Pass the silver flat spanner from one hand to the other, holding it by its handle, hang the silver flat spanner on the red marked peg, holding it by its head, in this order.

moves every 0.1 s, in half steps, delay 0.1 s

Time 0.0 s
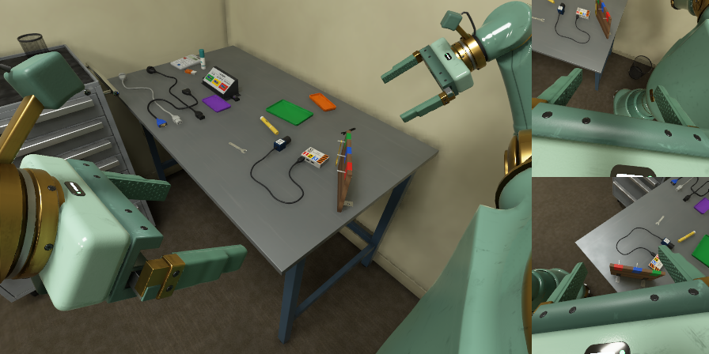C544 R567580392426567507489478597110e638599353 L483559293556564553572495430110e445574212

hold
B501501499
B502502496
B504504492
B507507487
B510510483
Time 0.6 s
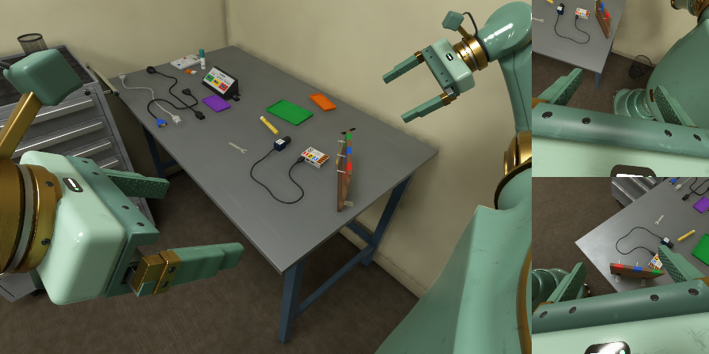C544 R568580392426567508491478597110e638599352 L483559294557564552570495429110e443574213

L498500499 B512511479
B514513474
B517516470
B519518466
B521520463
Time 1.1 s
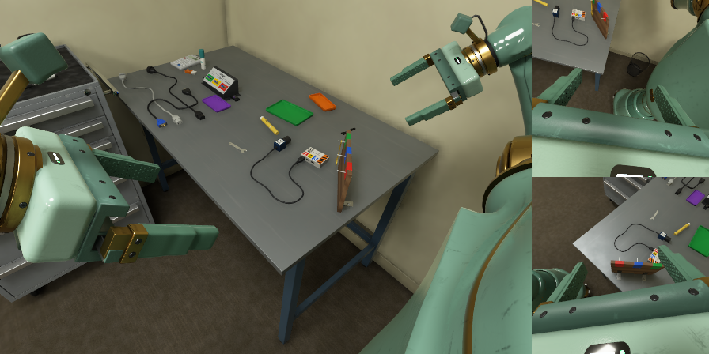C544 R570580389427567514499478598110e637599344 L477559300561564546564495423110e431574221

B524521459
B526523456
B527525453
B529526450
B530527447
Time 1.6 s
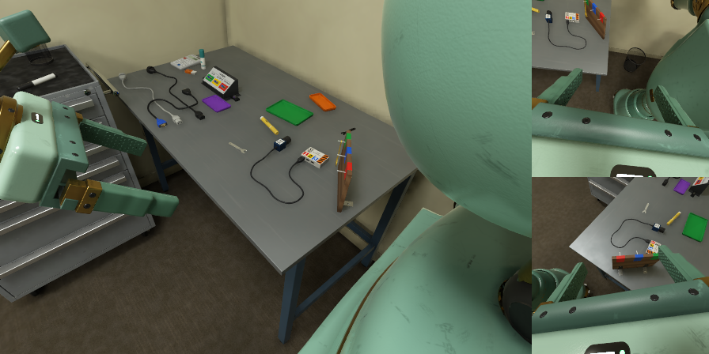C544 R574580385430567526515478596110e633599330 L468559311568564536551495414110e412574239

B532529445
B534530442
B535531440
B535531438
B536532437
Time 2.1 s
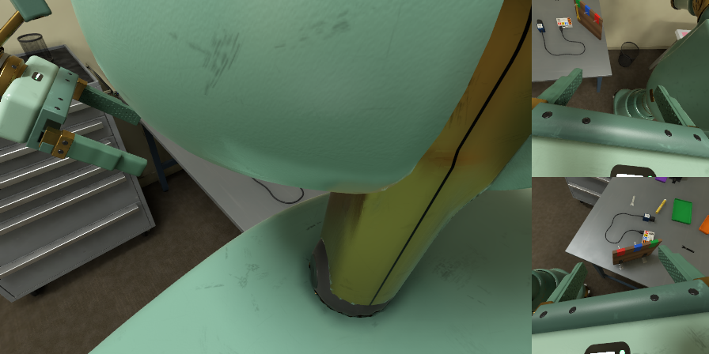C544 R578580377437567540534478591110e625599312 L459559327574564522532495406110e390574268

B537533436
B538533436
B538533435
B538534435
B538533435
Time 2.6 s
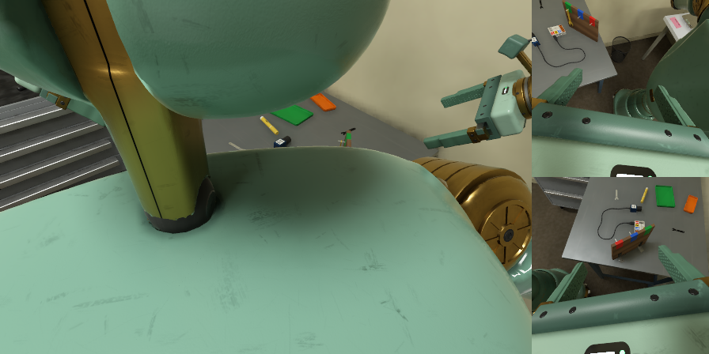C544 R581580368448567553554478581110e612599294 L453559347577564504510495401110e373574305

R500498498 B538533436
B537533436
B536532437
B536531439
B535531440
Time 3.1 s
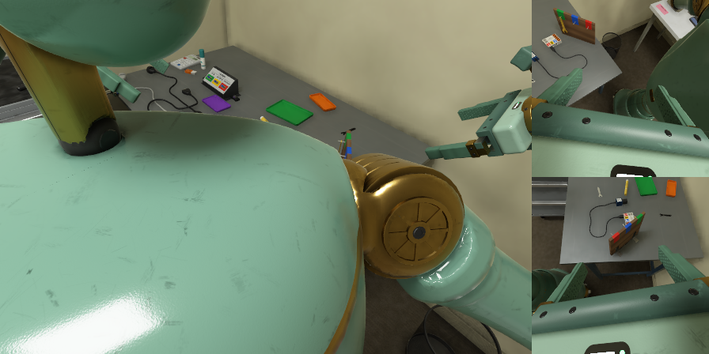C544 R582580359461567564571478566110e594599279 L453559367576564486487495401110e365574346

B534530441
B532529444
B531528447
B529527449
B527525452
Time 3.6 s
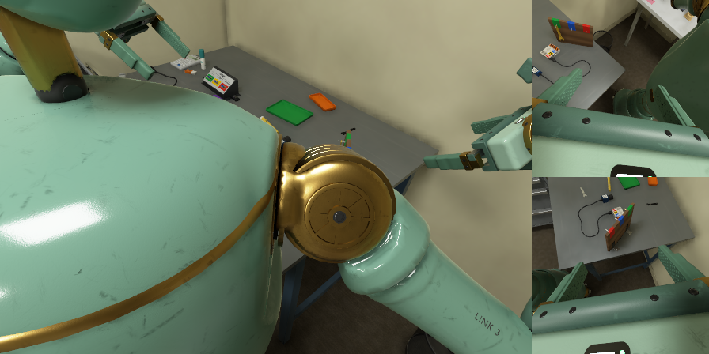C544 R581580351475567570583478551110e576599270 L456559385571564471467495406110e365574383

B526523455
B524522459
B522520462
B520518465
B518516469
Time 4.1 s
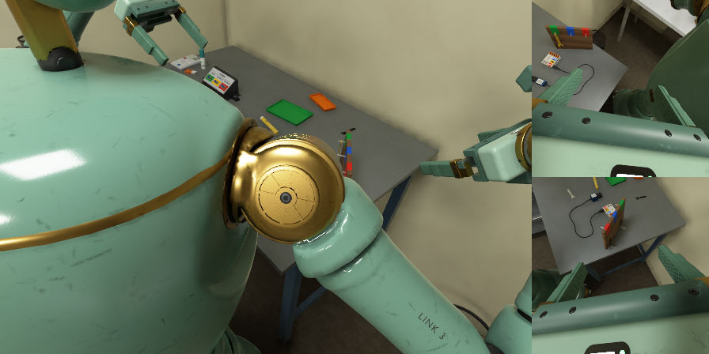C544 R579580345486567573590478537110e562599266 L460559398566564461453495412110e371574410

B515514474
B512512478
B510510482
B508508486
B505505490
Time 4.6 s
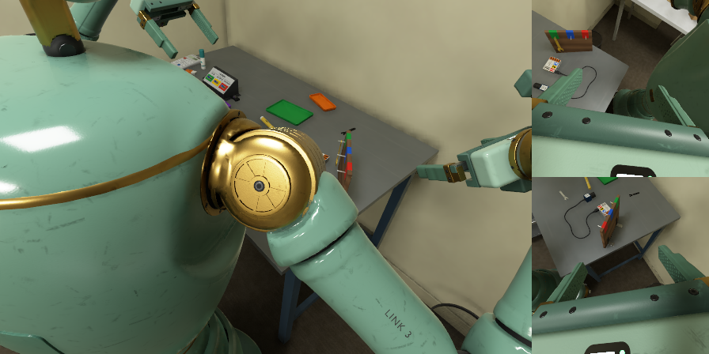C544 R577580342492567574593478529110e553599264 L464559404562564455445495416110e376574426

B503503495
hold
hold
hold
hold
R487504513500500500460
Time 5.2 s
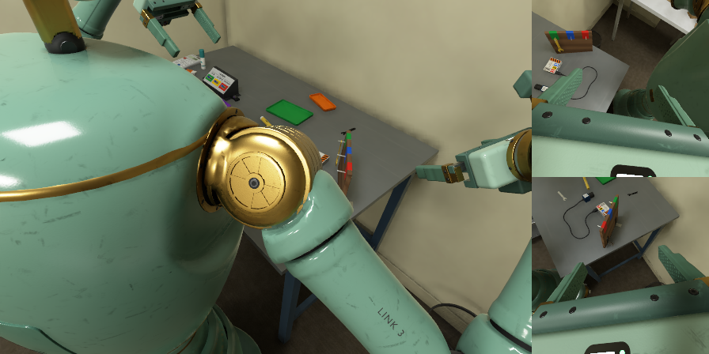C544 R577580341493567574593478528110e551599264 L464559406562564454444495417110e377574429

R475508529500500500460
R460514548500500500460
R449518562500498500460
R439522575502498501500
R432526581502496501500
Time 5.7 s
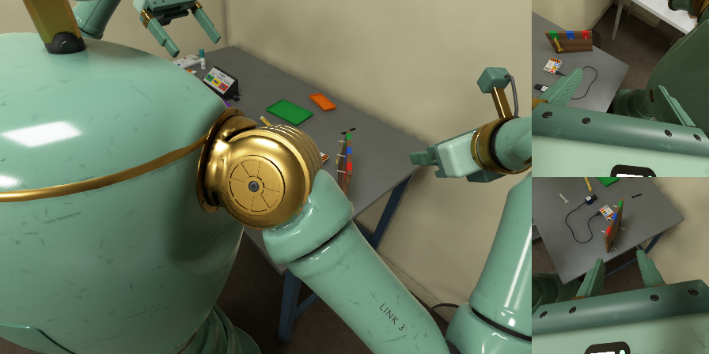C544 R569583350493567574593478529035e552601268 L464559405562564455444495417110e377574429

R428528586500496503500e518516545
R426528585502494504500e522512550
R428528583502494504500e525506550
R429528584502492504500
R429528584504490505500
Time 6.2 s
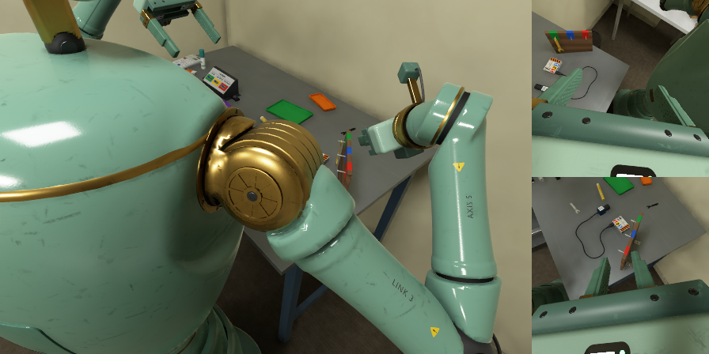C544 R551591372489567574593480532034e557604279 L464559406562564455444495417110e377574429

R428530583504490505500e522504566
R426532582504488505500e515512578
R428532583502488507500e506520586
R428532583502488507500e494528589
R428534583502486507500e480534591
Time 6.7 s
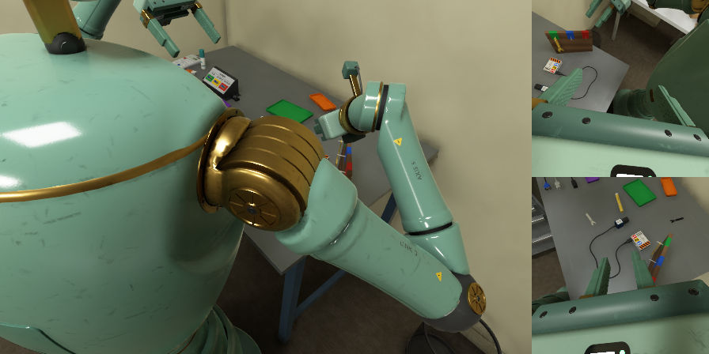C544 R533600394479565573590484540034e563605298 L464559405562564455444495417110e377574429

R429536582502486507500e470538588
R429538582502486507500e461538583
R429538582502486507500e455536577
R429540582504484508500e451534573
R430544580503484510500e447530568
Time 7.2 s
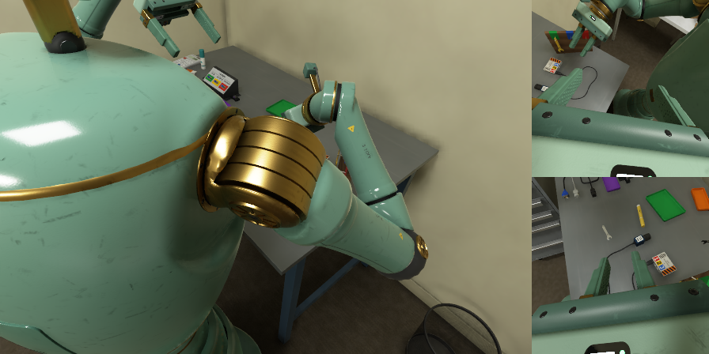C544 R514610415467563570585489551034e555614320 L464559406562564455444495417110e377574429

R431546578501484508500e444526565
R433548577502484507500
R431552576504484508500
R432556574503482510500
R436558572503480510500
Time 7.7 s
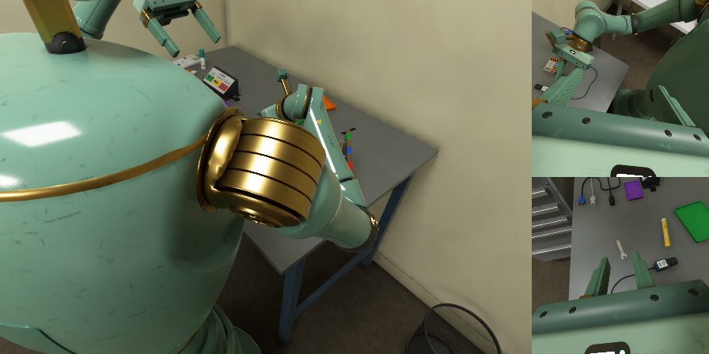C544 R496622435452559565577494563034e540620337 L464559406562564455444495417110e377574429

R439564569503480510500
R440568567503482510500e434500555
R442576561501486508500
R449580556501490506500
R460580545
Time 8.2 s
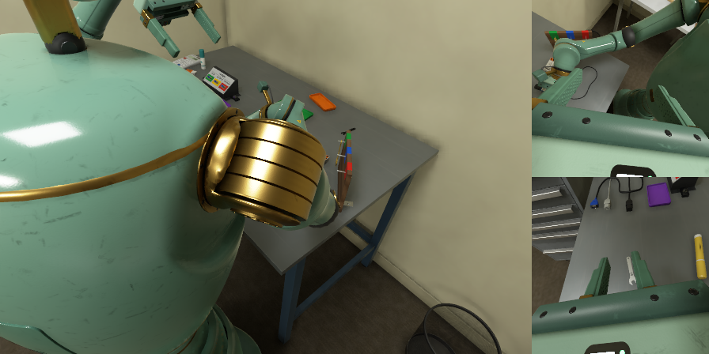C544 R479639453436553556566500575034e525619351 L464559406562564455444495417110e377574429

R471572533502498501500
R482558519
R490544510
R495526504
R499510502
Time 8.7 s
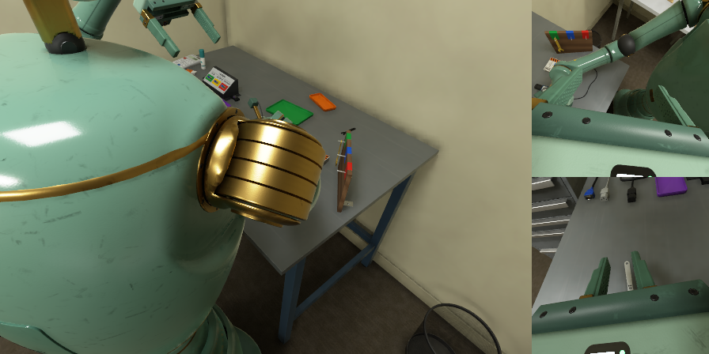C544 R472656460434552554563500577034e514617359 L464559406562564455444495417110e377574429

hold
hold
R506516499498502499492
R508532499
R508538499501502498500
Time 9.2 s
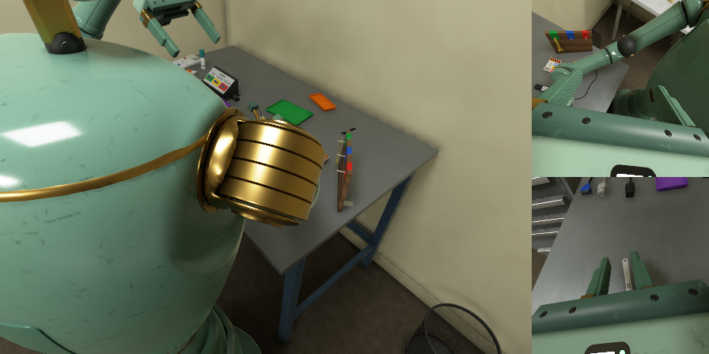C544 R472660460435553554564500577026e513616360 L464559406562564454444495417110e377574429

R507534501501504498500
R506528499
R503518500
R500512500
R500508500
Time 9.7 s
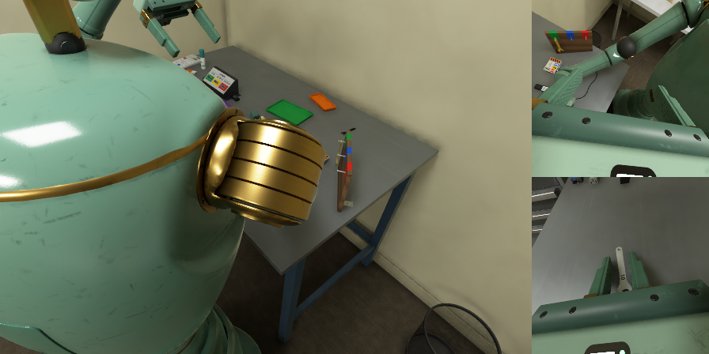C544 R474667460436553556565500576026e511616361 L464559406562564454444495417110e377574429

R500508500
R500510500
R500510500498500499482
hold
hold
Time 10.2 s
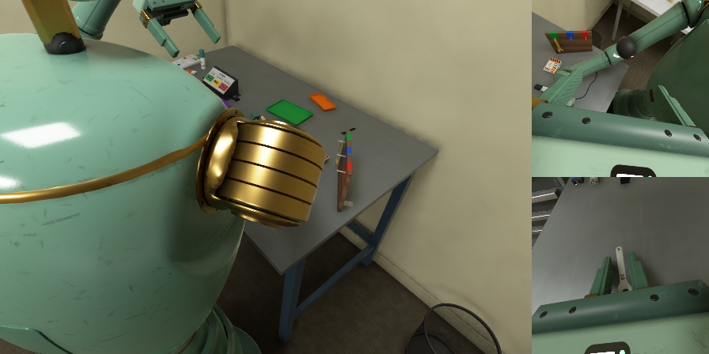C544 R473667460435552555565501576010e511615362 L464559405562564455444495417110e377574429

R502510501500502497497
hold
hold
R501500498 L498514496500500500460
R501486496 L496530489500500500460
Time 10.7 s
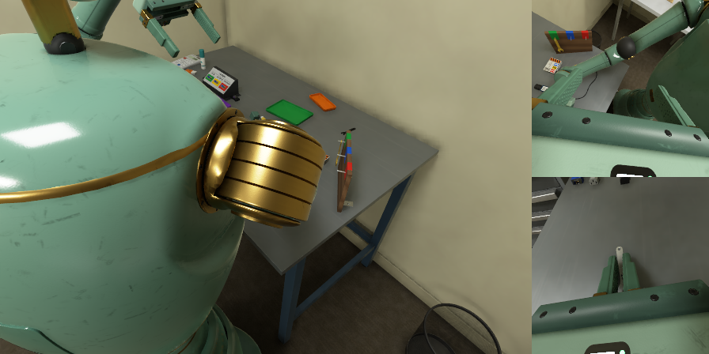C544 R473667460435552556565500576009e511615362 L464559405562564455444495417110e377574429

R501460493500500500500e513514480 L494550482498498499460
R497436485502498504500e519518472 L491562475495498496467
R496422469502496514500e527522462 L489576469492496494500
R495414458503494525500 L490582467490494490500
R497418452505492532500 L493582467485490486500
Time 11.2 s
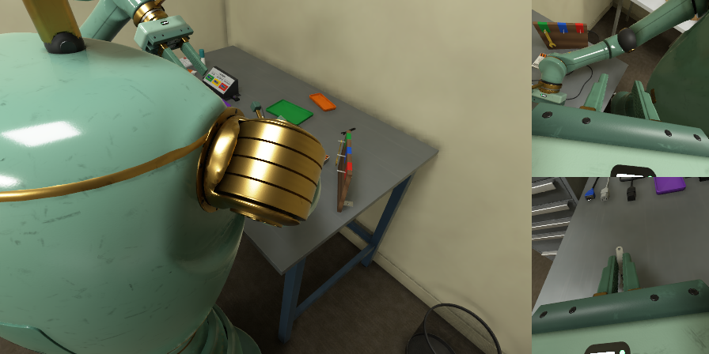C544 R473654456432548555564503576009e515619356 L463575400565560454446493416038e371585424

R495428451507492536500 L496580466481488482500
R496436446506492538500 L497574468479488481500
R495436441506492538500 L499568469479486481500e455580417
R497438432506492538500 L502560471479486478500
R498438425506492538500 L504556472479486478500
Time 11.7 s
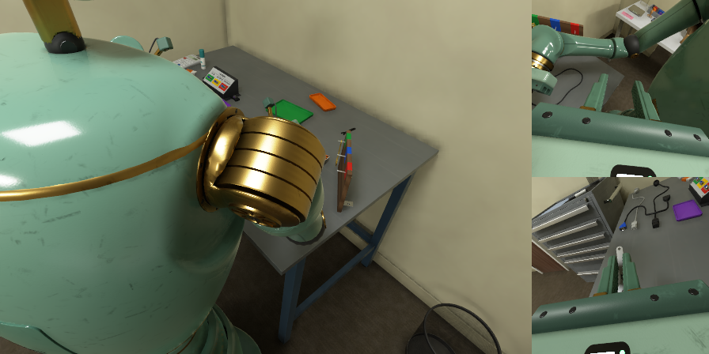C544 R472636443418522553557518580009e519626343 L462594392579540453454487412038e358607407

R500438419506492538500e488528435 L504552475478486480500
R499438413508492539500e480528431 L507548475478486480500
R498442408508492539505e479526426 L509542479479486478500
R501456424505492529500e484518439 L507530485484490485500
R502478461503496515500e491508470 L503514492492494494500
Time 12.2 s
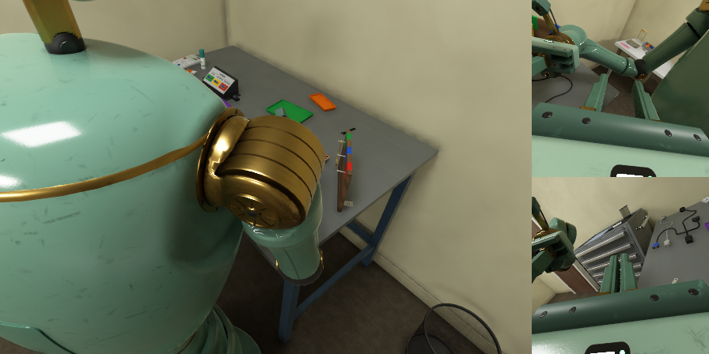C544 R472621422413492548544531584004e517633326 L464606387590515458462478410038e352621383

L501504498498498499500
hold
hold
hold
B499501498
B497506488
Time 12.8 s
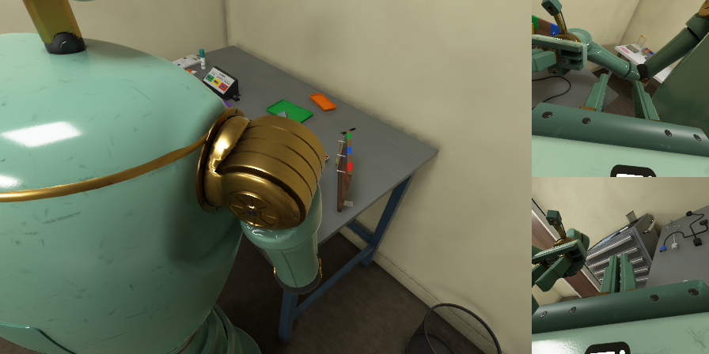C544 R473619419413489547542531585004e516634322 L464607386590512459463477410038e351623379

B494513472
B491521455
B488527442
B486532433
B485534429
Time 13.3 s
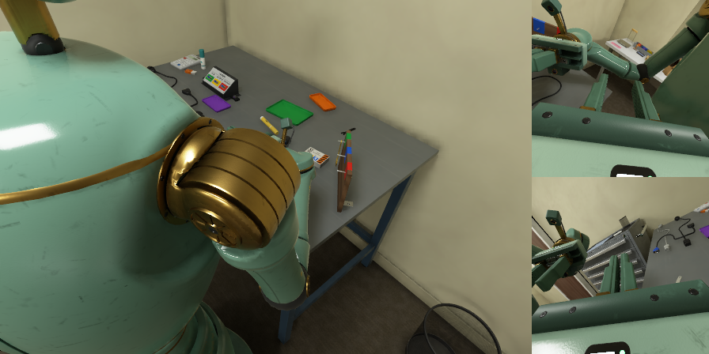C544 R476619414419488557552532580004e507634313 L464607383585513449452477415038e351623389

B485534429
B486531434
B488527443
B491521456
B494513472
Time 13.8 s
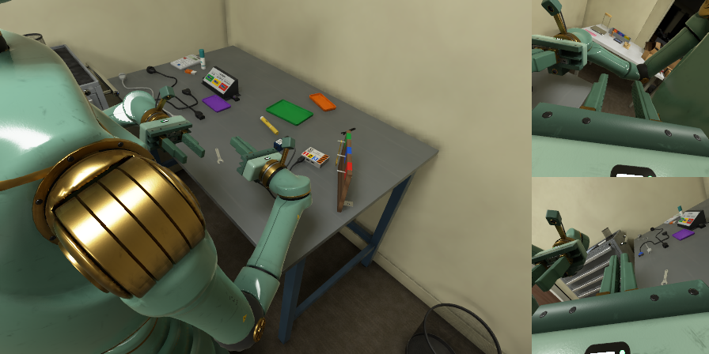C544 R480619403435489575569531565004e486634297 L460607375570512430433477429038e352623408

hold
hold
hold
hold
hold
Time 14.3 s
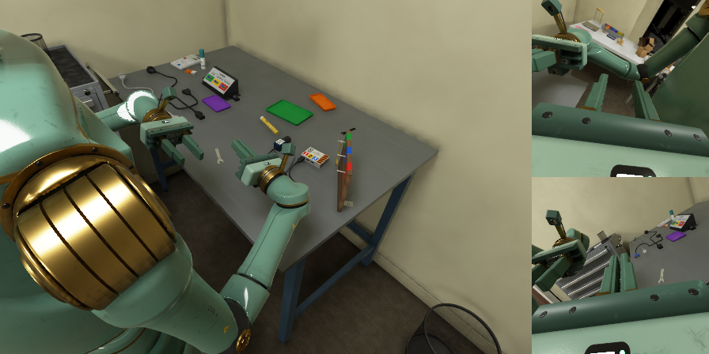C544 R481619401439488578572532562004e482634294 L460608374567513427430477432038e353623412

hold
hold
R492506514500500500530
R484514531499500498500
R475524549495502495500
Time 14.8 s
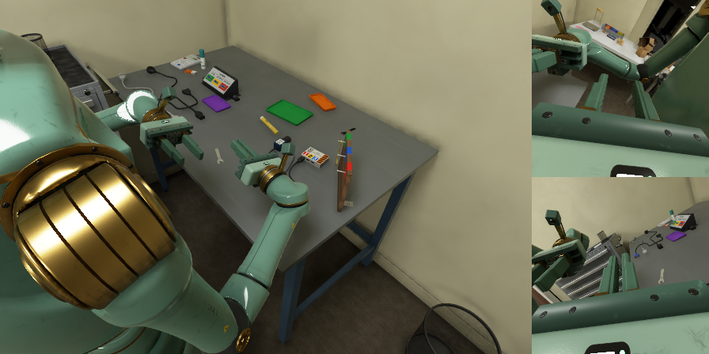C544 R480620402438488578572532562022e482634295 L460607374567513427430477432038e353622412

R467532562492506490500
R465542571488510482500
R464548575482512475500
R467550572478514472500e484492543
R473548565478516472500e481492542
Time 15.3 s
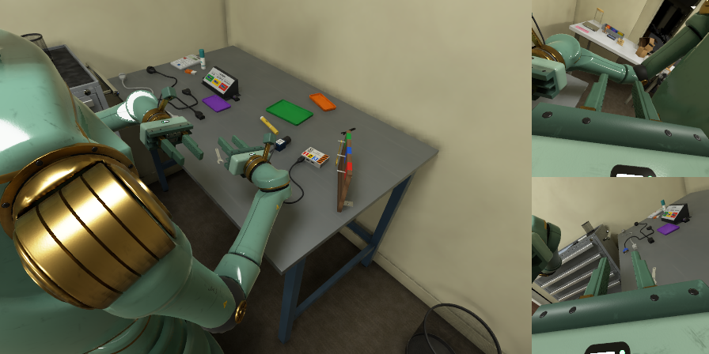C544 R472629418442502581579527555034e479633305 L460607374567513427430477432038e353623412

R474548559478516472500
R477548558478514472500
R480550553478514472500
R483550549478514472500
R484554545478514472500e487486542
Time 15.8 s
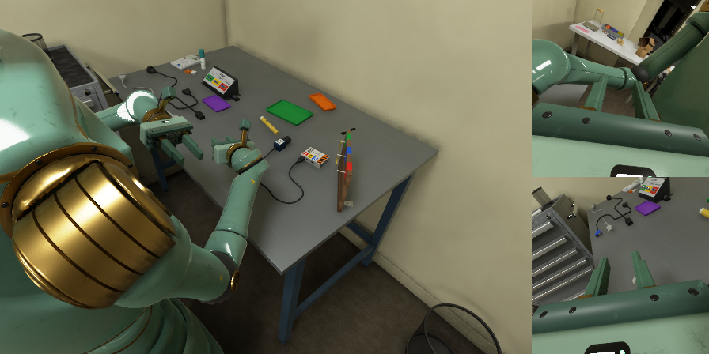C544 R465642433456531584590515542034e475630316 L460608374567513427430477432038e353622412

R484556545478514472500e497480543
R484560543483512477500e505478543
R486558540489508485500e507474543
R490550530e509478536
R494536521499502498500e510480525
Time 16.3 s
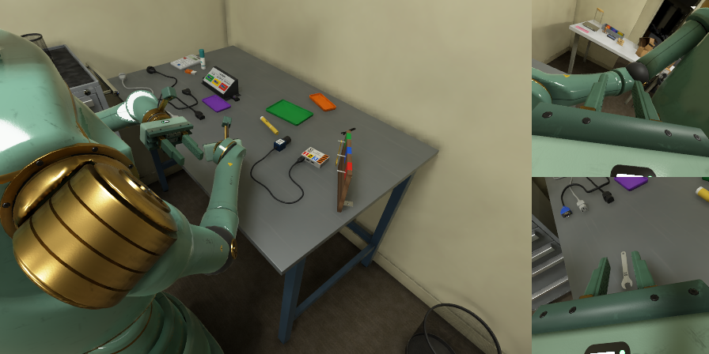C544 R461657445472551582595501531034e475625328 L460608374567513427430477432038e353623412

R497520510e507490512
Re503496503
hold
R501500498
R500502500500500500492
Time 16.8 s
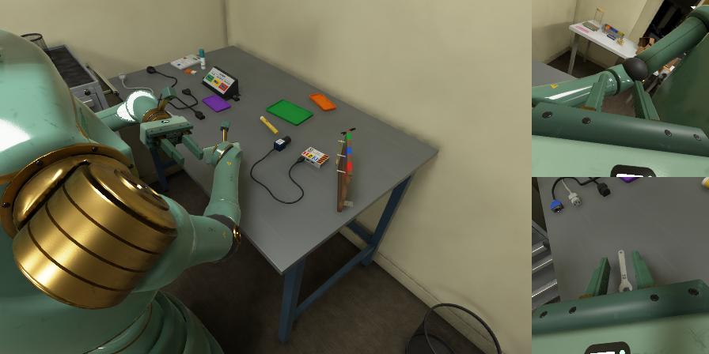C544 R460662448474551582595500531034e476622331 L460607374567513427430477432038e353623412

R497512505e502494509
R493520511500502500500e502488517
R496522509498504499500e500488516
R498520506e495492511
R499514502
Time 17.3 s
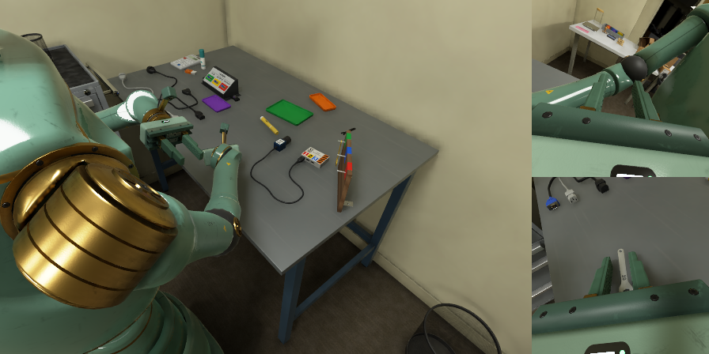C544 R459665449475552582596500529026e476621334 L460607374567513427430477432038e353622412

R500510500
R500508500
R500510500
hold
R500510500498500499482
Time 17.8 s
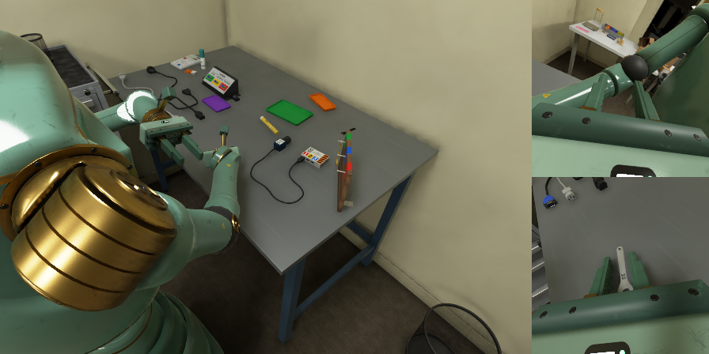C544 R459667449475551582596500529026e475620335 L460607374567513427430477432038e353623412

hold
hold
hold
hold
R501510498498500499497
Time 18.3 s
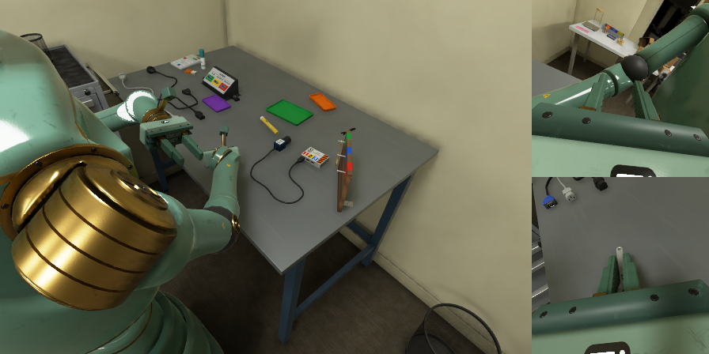C544 R459667449475551582596500529009e475620335 L460607374567513427430477432038e353623412

hold
hold
R500498500 L493504513
R501484498 L485508527
R501458498 L476512543496498501500
R499434498 L471516555494494500500
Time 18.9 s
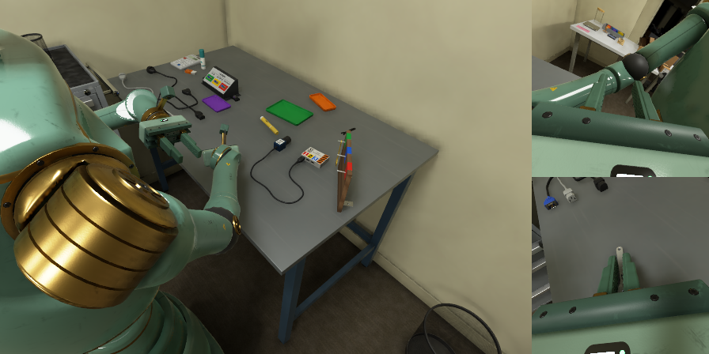C544 R459665449475552582596500529009e476621334 L458609378567512427430476432038e351621412

R495410495500496508500 L466520566490490499500
R494398492499492518500 L467522572484486500500
R492406492499488529500 L472520569479482501500
R492420492500484533500 L477516564477480502500
R490432489499482535500 L481514557477480502500
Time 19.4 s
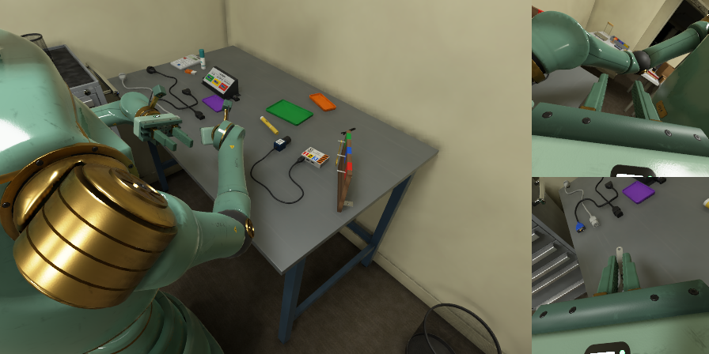C544 R458643448463548580593514534009e482620332 L449614395575503434439467428038e340618409

R490440489499484537500 L482512551475480502500
R490444489501484537500 L485512548475478502500e486512459
R491448487501484537500 L490510547477478502500
R493452486499484535500 L493510544477478502500
R493456486499484535500 L495508542477480500500
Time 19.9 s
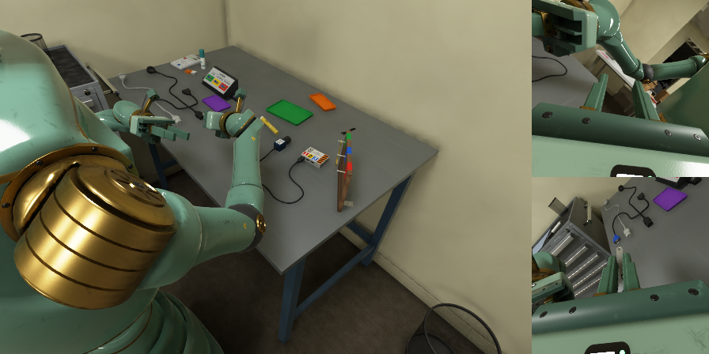C544 R456628445440533573578543546009e488617334 L445617408586492449453451427038e335619401

R494458484499484537500 L496508538477480500500
R492460483501484537500 L499504535477478502500
R492464481499484535500 L502504532475478502500
R492468481499484535500e486500507 L503504530477478502500
R495470480499484535500e484500506 L507502527477478502500
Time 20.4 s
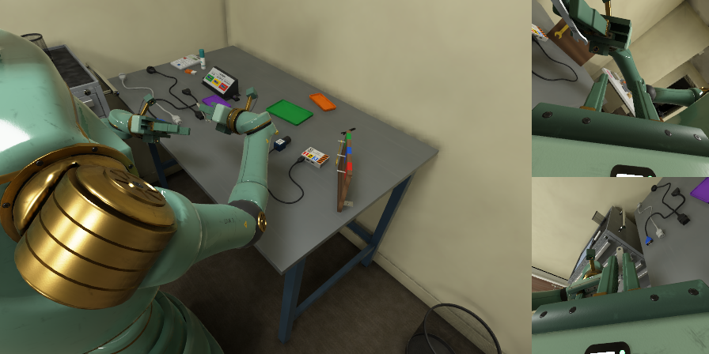C544 R454618441423511563554565554009e488616335 L445618418594484469466435432038e334622393

R495474480499486535500e486500505 L510500523477480500500
R495476478500486531500 L515500521479482501500
R494482476499488527500 L520500518483484502500
R494488474499492520500 L526498511489490501500
R494492474500494515500 L526496505
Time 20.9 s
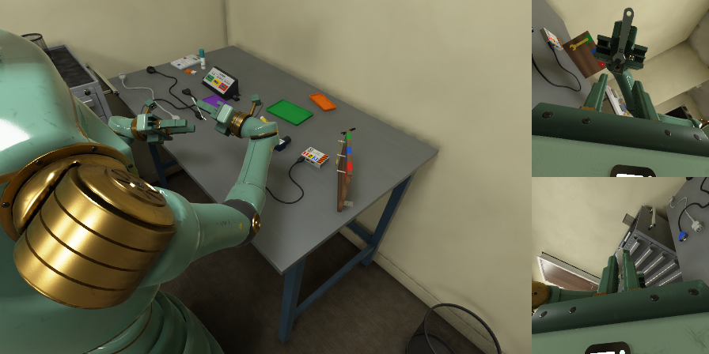C544 R452612436416489554527577558009e485616336 L448619424597481487477423441038e337625386

R496496482 L516496500498498499500
L506498500
hold
hold
L508492500500498500495
